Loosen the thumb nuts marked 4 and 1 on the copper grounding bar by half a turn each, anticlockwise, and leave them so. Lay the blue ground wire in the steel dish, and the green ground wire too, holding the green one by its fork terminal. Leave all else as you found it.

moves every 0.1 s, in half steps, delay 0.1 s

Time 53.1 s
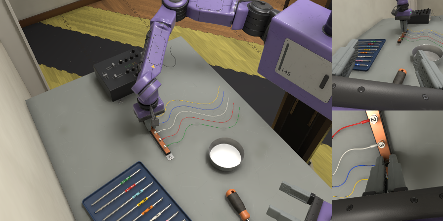C552 R477742416500600500415500447009e501667494 L562699330418507557555535576094e680661322

R498500500500364500500
R498500500500366500500
R498500500500372500500
R498500500500380502500e500498500
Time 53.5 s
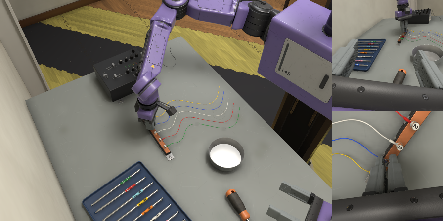C552 R478742417500600500481500402009e501665494 L562699330418507557555535576094e680661322

R496500499500400502500
R496500499500424500500
R496500499500456500500
hold
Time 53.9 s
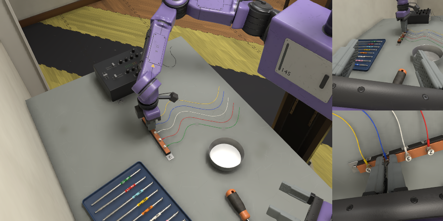C552 R478742417500600500543500410009e501665494 L562699330418507557555535576094e680661322

R496500499500494502500
hold
hold
R500500500500500500500
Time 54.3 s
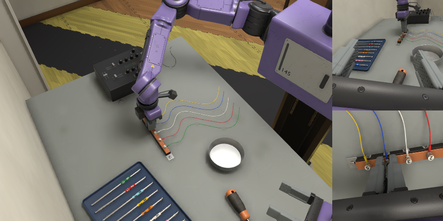C552 R478742417500600500551500414009e501665494 L562699330418507557555535576094e680661322

hold
hold
hold
R500500500500502500517
hold
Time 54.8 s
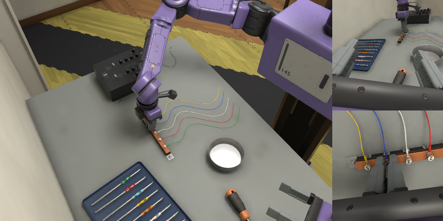C552 R478742417500600500552500414009e501664494 L562699330418507557555535576094e680661322

hold
R498490500
R498480500500502500500
R498472498500524500500
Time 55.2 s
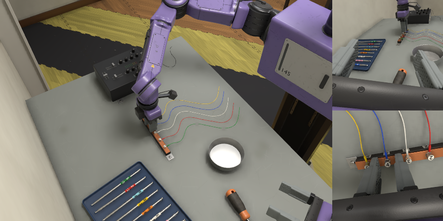C552 R477742417500600500551500414026e501664494 L562699330418507557555535576094e680661322

R501470496500552500500
R506472491500586500500
R511476484500608500500
R517484475500622500500
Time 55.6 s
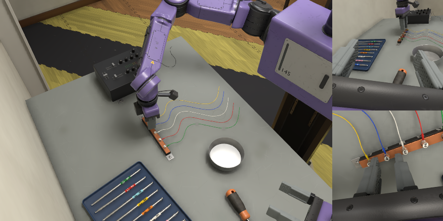C552 R477737416500600500527500404026e501663494 L562699330418507557555535576094e680661322

R521490465500628500500
R523496462500630500500
R524498458500632502500e495512473
R526500458500632502500
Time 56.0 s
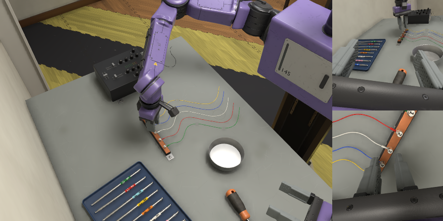C552 R481735411500600500454500411026e501663490 L562699330418507557555535576094e680661322

R526500458498632500500
R526500458498630500500
R526500458498630500500
R526502458500630500500
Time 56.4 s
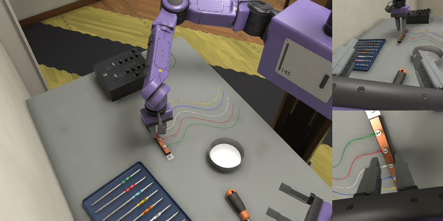C552 R485735403500600500404500471026e500665485 L562699330418507557555535576094e680661322

R523504462500630500500
R518512469500626500500
R513518476498620502500e499524484
R508522487498600502500e498526487
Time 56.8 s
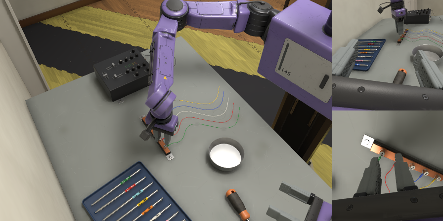C552 R489735396500600500412500547026e500667478 L562699330418507557555535576094e680661322

R505522493500578500500e499522494
R502524498500548500500e499522496
R500528500e500516500
R500522500
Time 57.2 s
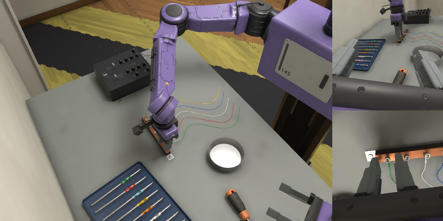C552 R490739395500600500446500584026e500671477 L562699330418507557555535576094e680661322

hold
hold
hold
R500500500500500500474
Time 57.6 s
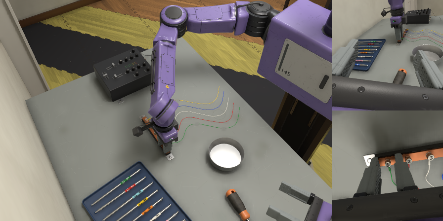C552 R490742394500600500449500586026e500672477 L562699330418507557555535576094e680662322

hold
hold
hold
R500500500500498500500
R500500500500482500500
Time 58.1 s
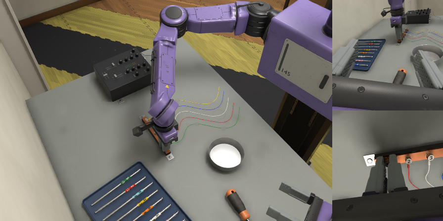C552 R490742395500600500449500586009e500672477 L562699330418507557555535576094e680662322

R500500500500460500500
R500500500500430500500
R500500500500404500500
R500500500500384500500
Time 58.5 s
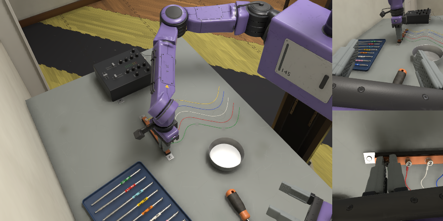C552 R490742394500600500432500574009e500671476 L562699330418507557555535576094e680662322

R500500500500372500500
R500500502500368500500
R500500502500366500500
R500500502502366500500
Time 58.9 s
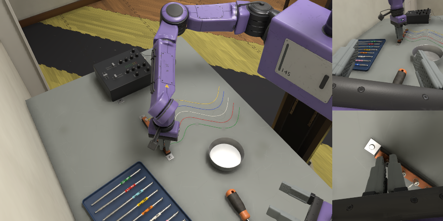C552 R490742394500600500400500509009e500669476 L562699330418507557555535576094e680662322

R500500502502364500500e501492496
R498500502502364500500
R498500502500364500500
R498500500500364500500
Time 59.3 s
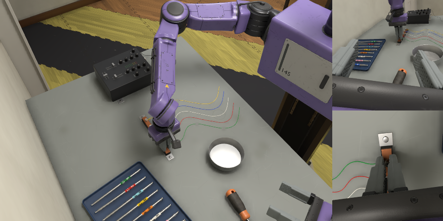C552 R490742394500600500425500434009e500667475 L562699330418507557555535576094e680661322

R498500500500366500500
R498500500500370502500
R498500500500378502500
R498500500500396502500
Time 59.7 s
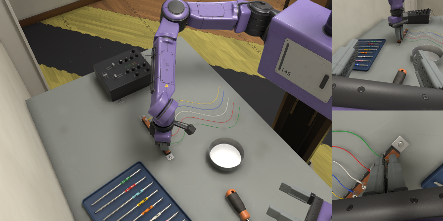C552 R491742395500600500497500400009e500665475 L562699330418507557555535576094e680661322

R498500500500418500500
R498500500500450500500
R498500500500476500500
hold
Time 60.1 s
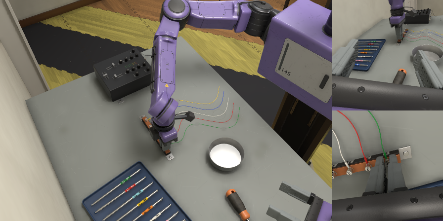C552 R491742395500600500548500412009e500663475 L562699330418507557555535576094e680661322

hold
hold
R498500500500500502511
hold
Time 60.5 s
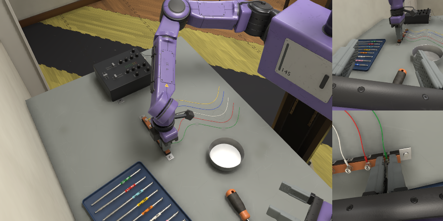C552 R491742395500600500551500414009e500663475 L562699330418507557555535576094e680661322

hold
hold
R500496500
R500484500
R500474500500510500500
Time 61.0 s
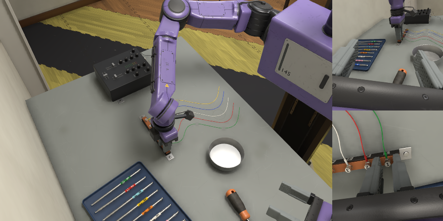C552 R490742395499600500551500414020e500663475 L562699330418507557555535576094e680661322

R500470502498536502500
R499470506495566505500e499498518
R495472513493594507500
R496476524489612506500
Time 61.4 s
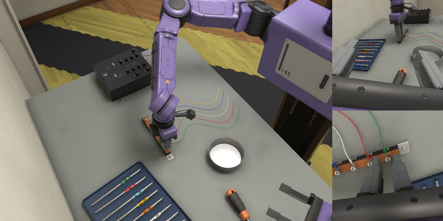C552 R490737395498600499535499406020e501661476 L562699330418507557555535576094e680661322

R493484537487622506500
R492490545483626505500
R493496550481628505500
R492500551479628504500
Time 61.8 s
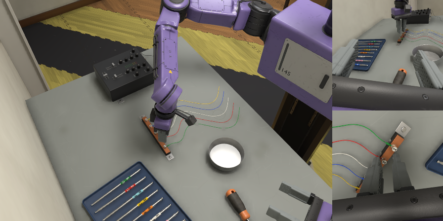C552 R489734400492600495466492406020e500662485 L562699330418507557555535576094e680661322

R492500553477626502500e508524567
R492500553474626499500e512526569
R492500553472626499500e514528568
R492500551470626496500
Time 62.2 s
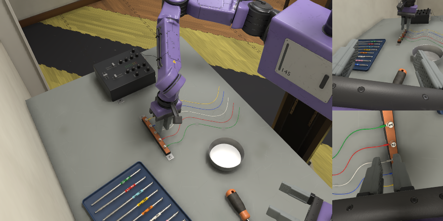C552 R488734409484598490411481458020e502665497 L562699330418507557555535576094e680661322

R493502550468624496500
R492506543465622493500
R490514533465618493500
R488520520465610493500
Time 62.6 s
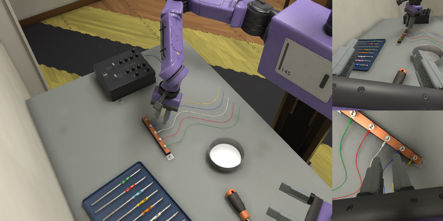C552 R486734418477596486407483533020e505669509 L562699330418507557555535576094e680661322

R488524508469594494500
R487528502474572495500
R489532496485542495500
R489536494
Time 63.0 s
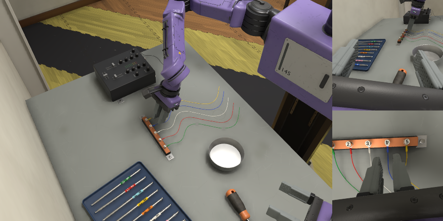C552 R484738421471594483442497581020e507672513 L562699330418507557555535576094e680661322

R489534494498506500500
R492530497
R494516497
hold
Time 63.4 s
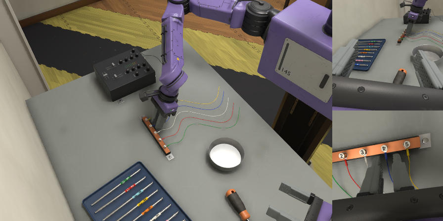C552 R482744420471594482449500586020e506673511 L562699330418507557555535576094e680661322

hold
hold
R502500500500500500480
hold
